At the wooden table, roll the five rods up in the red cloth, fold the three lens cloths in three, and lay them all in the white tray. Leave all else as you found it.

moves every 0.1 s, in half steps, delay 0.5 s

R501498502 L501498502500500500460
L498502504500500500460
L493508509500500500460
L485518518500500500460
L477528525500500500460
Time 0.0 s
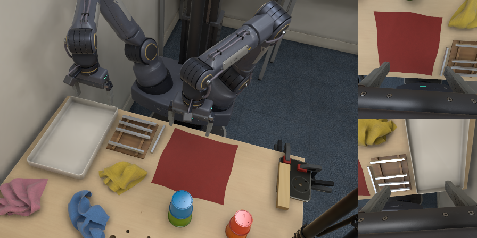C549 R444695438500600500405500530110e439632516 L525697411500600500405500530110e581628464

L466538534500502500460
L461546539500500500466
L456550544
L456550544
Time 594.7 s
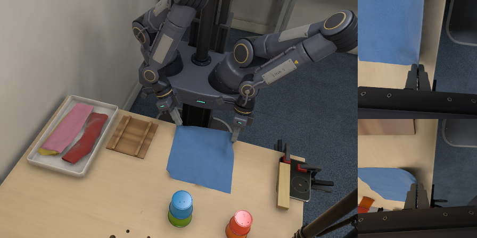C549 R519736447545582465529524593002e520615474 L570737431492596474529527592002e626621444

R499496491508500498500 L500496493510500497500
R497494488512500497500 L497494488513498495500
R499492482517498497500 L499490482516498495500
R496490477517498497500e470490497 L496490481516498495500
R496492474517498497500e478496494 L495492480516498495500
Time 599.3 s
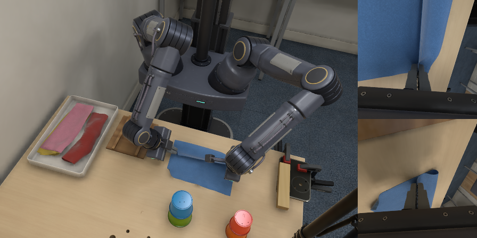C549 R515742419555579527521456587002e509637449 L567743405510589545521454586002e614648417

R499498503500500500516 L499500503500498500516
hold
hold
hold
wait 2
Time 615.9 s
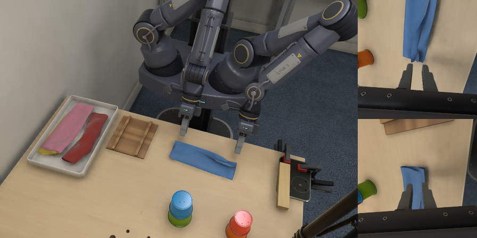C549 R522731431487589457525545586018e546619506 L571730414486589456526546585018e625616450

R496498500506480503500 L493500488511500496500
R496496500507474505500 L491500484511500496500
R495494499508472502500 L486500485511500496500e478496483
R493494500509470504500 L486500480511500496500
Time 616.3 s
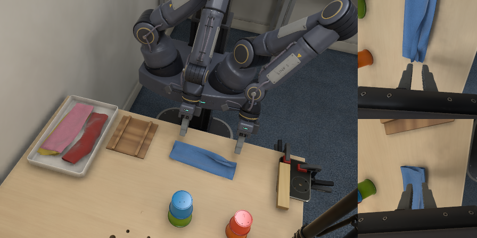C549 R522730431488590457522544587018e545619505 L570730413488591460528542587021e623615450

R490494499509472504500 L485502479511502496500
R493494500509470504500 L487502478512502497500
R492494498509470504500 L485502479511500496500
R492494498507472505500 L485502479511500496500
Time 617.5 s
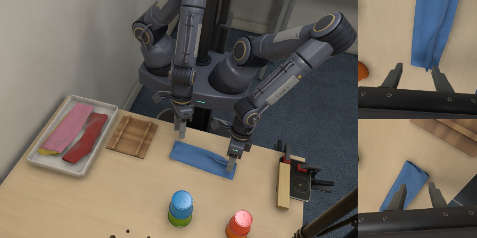C549 R517728429501596471462527589044e523607490 L563732400495599484531517594058e617621437

R493498495507472505500 L488514484
R493500495507470505500 L489516485
R493500495508470502500 L492520491
R491500493509472504500 L496522498
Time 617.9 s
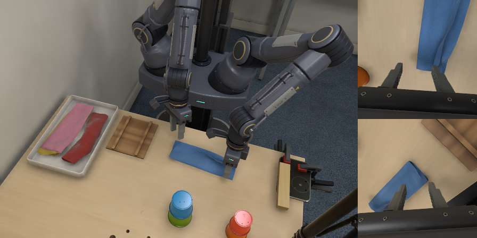C549 R516727428504597478445521581044e518606487 L561735396497599489531512594058e615626431

R493502495509472504500 L500520507
R494502497509472504500 L504514519
R495502496509470504500 L505510525
R495502496507470505500 L506504526502500499500
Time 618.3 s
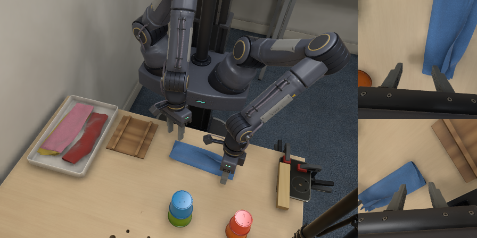C549 R514727427505599485429514569044e514607483 L559739393497599488531512594058e613629427

R496502498506472503500 L508500525e509500504
R496500498506476503500 L508500525504500500500
R497500499506480503500 L507500524508500498500
R498500501505486501500 L506500522510500497500
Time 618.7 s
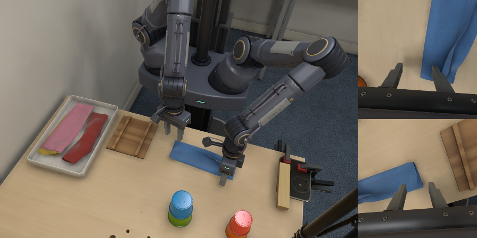C549 R513728425504600492416508553044e512608479 L559742395497599488531512594058e613630426

R498500501503490501500 L504500519508500498500
R498500501 L501500513
hold
hold
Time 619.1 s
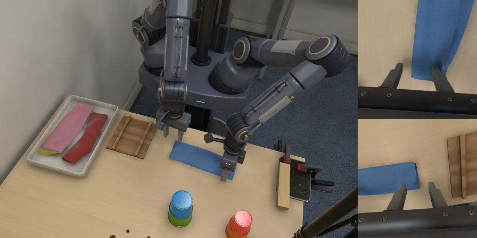C549 R513728424502600498407503537044e511609476 L561743400498600492531509595058e614630427

hold
L499496503502500499494
L501494506503500498500
L503494510505500497500
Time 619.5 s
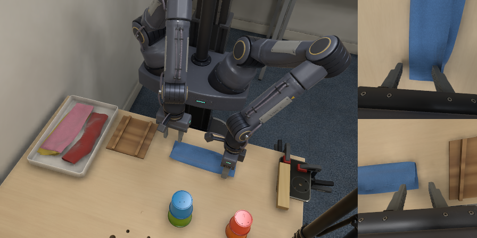C549 R513729424502600499406502533044e511610475 L562743403498600495532505595058e614630427

L504492514
L505494516503500498500
L505498516504500500500
L503506512
L501512509
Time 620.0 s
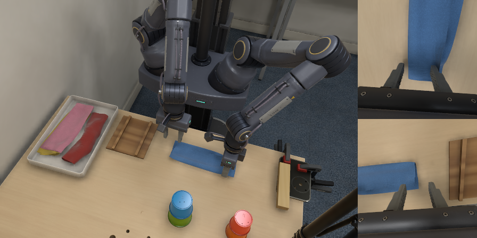C549 R513729424502600499406502533044e511610475 L562742403500600497532503595052e615630427

L500514507
L500512504
L499510503
hold
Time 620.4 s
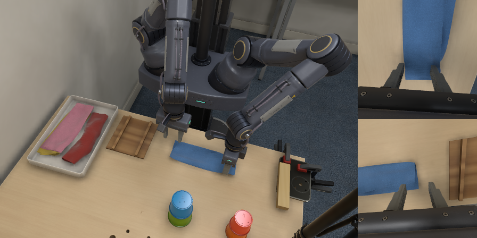C549 R513729424502600499406502533044e511610475 L563742406500600500532500595052e615630428

L498502501
hold
hold
hold
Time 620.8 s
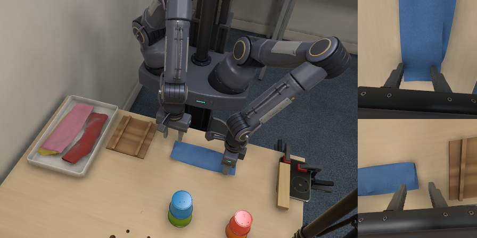C549 R513729424502600499406502533044e511610475 L563745407500600500532500595052e615631427

hold
L498496501500500500512
L499490503
L498480501
L497472502
L488470507
L477472511
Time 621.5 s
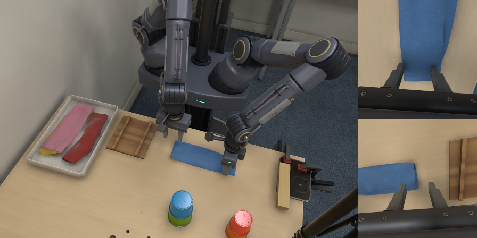C549 R513729424502600499406502533044e511610475 L563745407500600501532499595052e614631426

L464482514
L458492515
L457498518
L457500518e474510483
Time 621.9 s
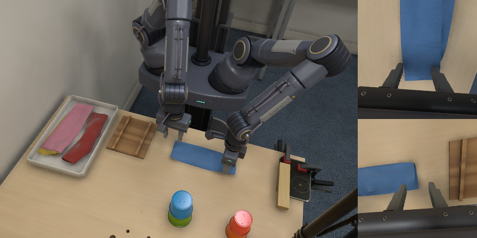C549 R513729424502600499406502533044e511610475 L562741407500600500532500595064e615628429

L456500519e473510481
L458504515e471510482
L466514513e472514479
L476526510498500501500e475520477
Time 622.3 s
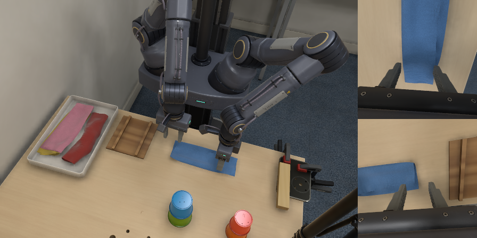C549 R512729424502600499406502533044e511610475 L555738409500600500532500595064e610627427

L488528507e484520481
L498524504
L499518503
L500512500
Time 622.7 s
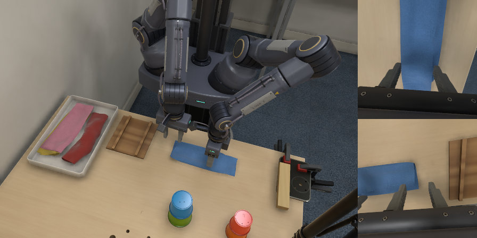C549 R513729424502600499406502533044e511610475 L547739412500600500532499595064e604630423

hold
hold
hold
hold
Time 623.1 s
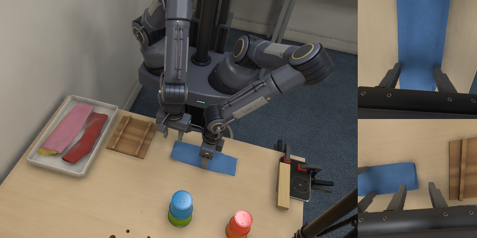C549 R513729424502600499406502533044e511610475 L545745413500600500532500595064e601633420

hold
L500498500
L501492502
L501480502
L501468502
R499498503500498500500 L506460503
L515454505
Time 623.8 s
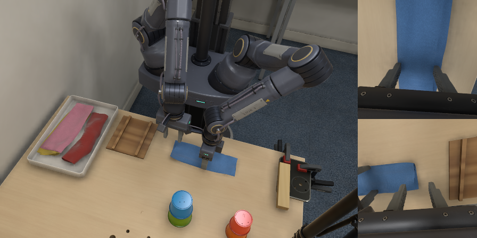C549 R512729424502600499406502533044e511610475 L545746413500600500532500595064e601633420

R501500502 L528454512
R503502501500498500500 L539458514
R504506500 L548464518
R504508500 L552470518
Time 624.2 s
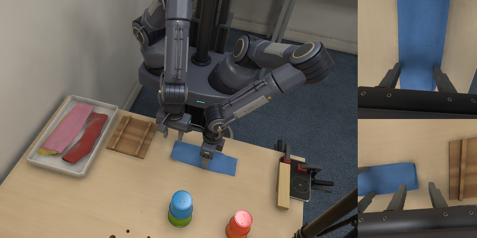C549 R512729424502600499406502533044e511610475 L545741413500600500532500595064e603629423

R506512499499498498500 L552472518
R509514499 L553474520
R509514499 L552474521
R508514498 L553476522
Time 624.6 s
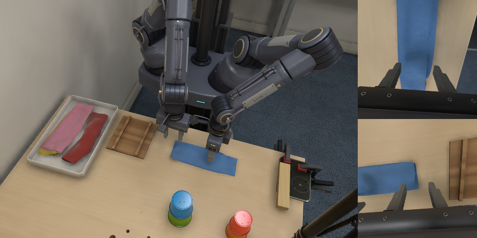C549 R513729424502600500405502532044e511610475 L552732415500600500532500595064e610622432

R508516498500498500500 L551480523
R506516499 L552484525
R504518500 L553486527
R503516501 L549488529
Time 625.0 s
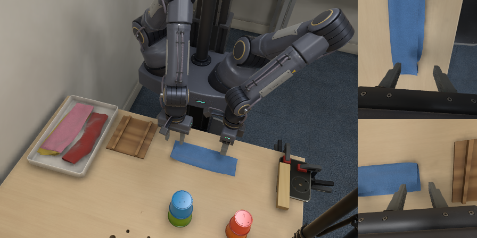C549 R515732423503600500405503531044e512612473 L563727419500600500532500595064e617615444

R501516502498498501500 L546490527
R501516502 L539490523
R499514503499498498500 L533492520
R498512501 L525492515
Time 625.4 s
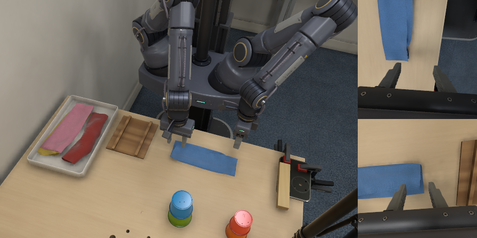C549 R516735423502600500405502530044e513615470 L574723424500600500532500595064e619609458

R498508501 L518494510
L511496507
L506498506
hold
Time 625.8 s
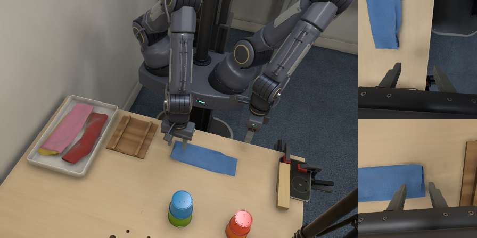C549 R517739423502600499404502529044e514617468 L583721429500600500532500595064e618604468

hold
hold
R498504501
R498508501
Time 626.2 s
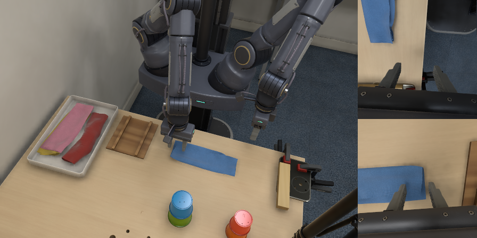C549 R517741423503600499404503529044e514617467 L587721430500600500532500595064e616602472

R499510503
R499512503500498500500
R499514503
R498514501
R498510501
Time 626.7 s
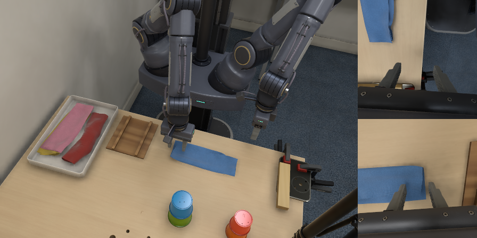C549 R517741423503600499404503529044e514618467 L587721430500600500532500595064e616602472

R499508503
hold
hold
hold
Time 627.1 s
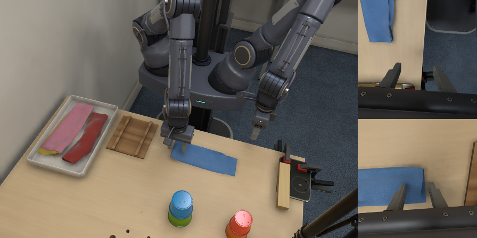C549 R517744423503600499404503528044e514619465 L587721430500600500532500595064e616602472

hold
R498500501
R498502501
R498504501
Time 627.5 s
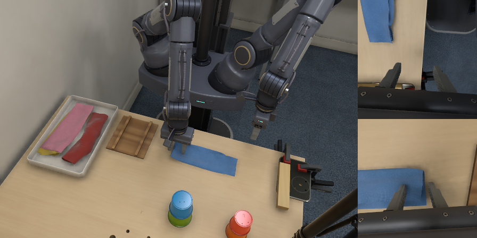C549 R517746423503600499404503528044e514620464 L587721430500600500532500595064e616602472

R498504501
hold
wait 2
R499504503
R499504503501500502494
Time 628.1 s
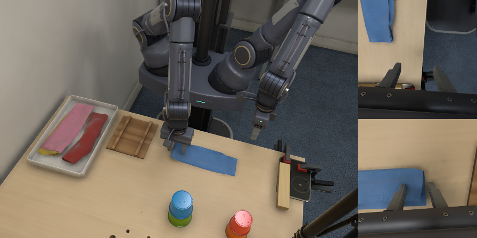C549 R517746423503600499404503528044e514620464 L587721430500600500532500595064e616602472

R501504502
R504504500
R506504499500502500500
R507504500
R505502501500500500494
R505504501
R505504501499500498494
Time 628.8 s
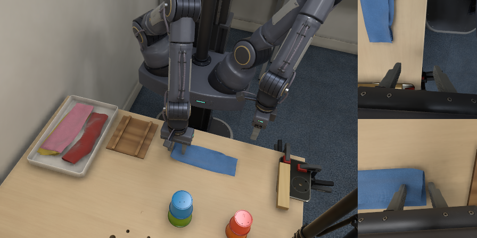C549 R517746422503600500404503528043e514621464 L587721430500600500532500595064e617602472

R507504500
R503504501500500500494
hold
R498504504
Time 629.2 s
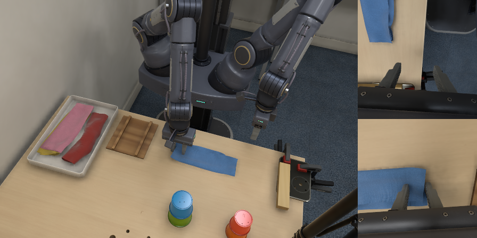C549 R519746422503600499404503528031e515621464 L587721430500600500532500595064e617602472

hold
R498504504500500500494
R499504503
R499502503500500500495
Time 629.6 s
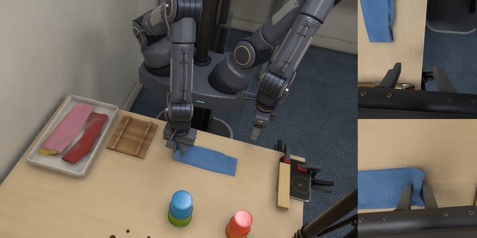C549 R520746421504600499404504528020e515621464 L587721430500600500532500595064e617602472

R502504503
R504504502499500498497
hold
R503502501499500498497
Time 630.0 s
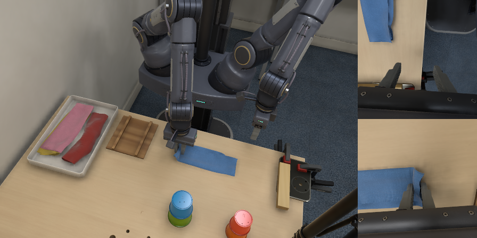C549 R520746421504600499404505528014e514621464 L587721430500600500532500595064e617602472

R504502502
R505502501499500498500
hold
R503504501499502498500
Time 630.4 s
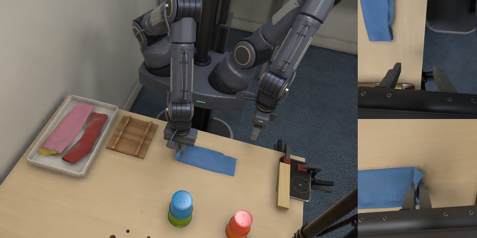C549 R520746421505600498404506528007e514621464 L587721430500600500532500595064e616602472

R503504501499502498504
R501502502499500498500
hold
hold
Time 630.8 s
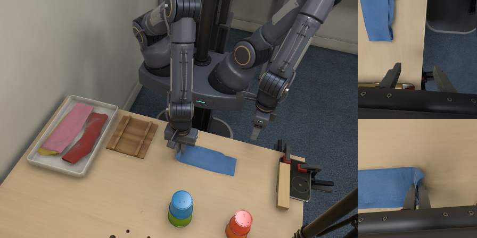C549 R521746421506600498404506528004e514621464 L587721430500600500532500595064e616602472

hold
hold
R499498503
R501496502
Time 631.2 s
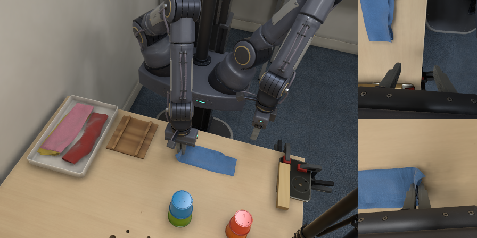C549 R521746421507600497404507528004e513620463 L587721430500600500532500595064e617602472

R503492501
R503486501
R503478501
R504474500
R506468499
R509464499
R511460498
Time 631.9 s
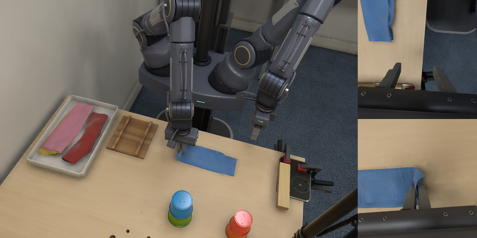C549 R522745421507600497404507529004e513620464 L587721430500600500532500595064e616602472

R512458497
R511454496
R512454497
R514452496
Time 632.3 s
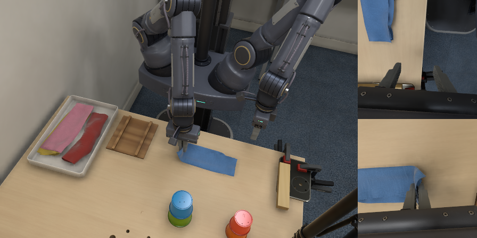C549 R523739420507600497404508529004e514616468 L587721430500600500532500595064e616602472

R514454496
R514450496
R511450496
R510452497
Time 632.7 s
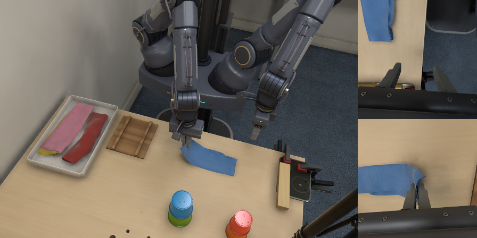C549 R526730420507600497404508529004e514612473 L587721430500600500532500595064e616602472

R508452498
R508450498
R506450499
R505450497
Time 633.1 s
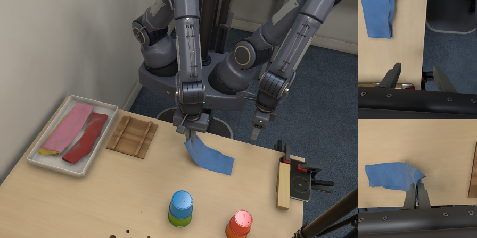C549 R529720418507600497404508529004e514609478 L587721430500600500532500595064e616602472

R503450498e498492517
R501450497e497492515
R496450498e494490513
R491452496e490490511
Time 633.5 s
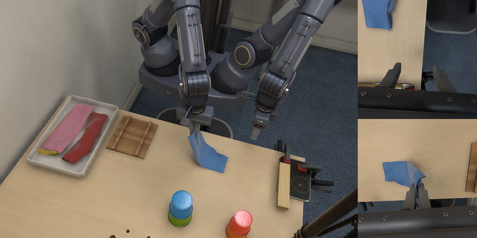C549 R531710417507600497404508529004e512606482 L587721430500600500532500595064e616602472

R486454496
R481454495
R476454495500502500500
R472460496500508500500
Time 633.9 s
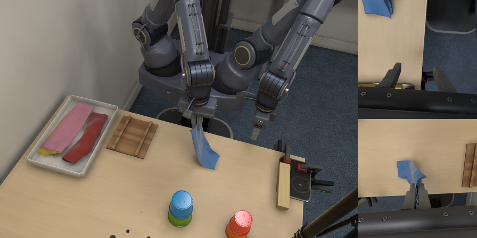C549 R531700416507600497404508529004e511604486 L587721430500600500532500595064e616602472

R469462495500512500500
R464464493500518500500
R461466493499522498500
R458472492497524499500
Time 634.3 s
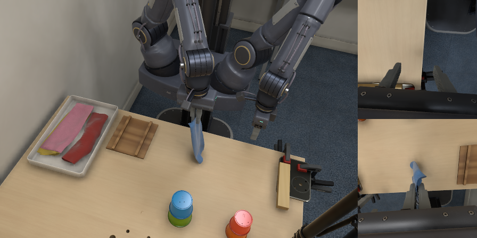C549 R528690415507600497404508529004e508602488 L587721430500600500532500595064e617602472

R458476492497524499500
R454480490498526501500
R453486488497526499500
R452492489497526499500
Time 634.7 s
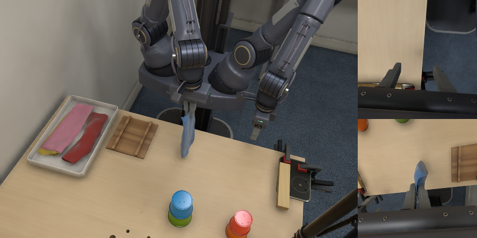C549 R522683414507600497408508538004e504600490 L587721430500600500532500595064e617602472

R453494491499526498500
R452496489499526498500
R452498489497526499500
R452496489498526501500
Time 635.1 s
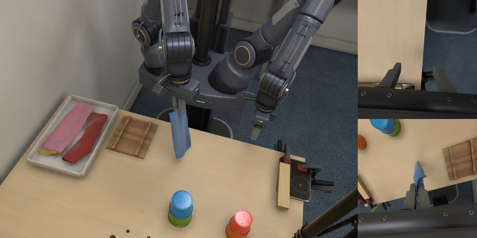C549 R513678411506600494416509554004e502600490 L587721430500600500532500595064e617602472

R452496489498526501500e501504490
R451496487497528499500e500506488
R453498488497526499500
R452496489497526499500
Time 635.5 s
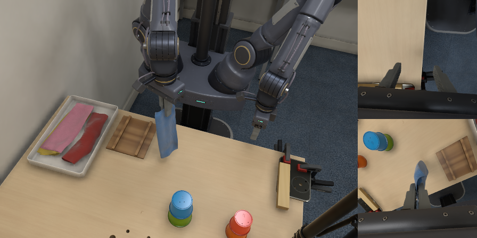C549 R502677408506599491430511570004e500600489 L587721430500600500532500595064e617602472

R452496489497526499500
R452498489497526499500
R454498490499524498500
R471498494500516500500
